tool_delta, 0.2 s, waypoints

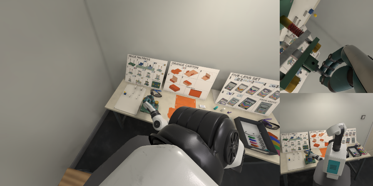R 86 588 431, 31 -3 95, -95 6 31, 3, tips 14 37 124, 23 56 125, 6 55 125, -10 43 56, -22 42 51. Base. Head -41 51. Camera 763, 0 78 63, 100 0 0

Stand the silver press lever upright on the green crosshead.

R501501500500501502497t501522491i498491496m499488494r500500500l501500500 B500500500
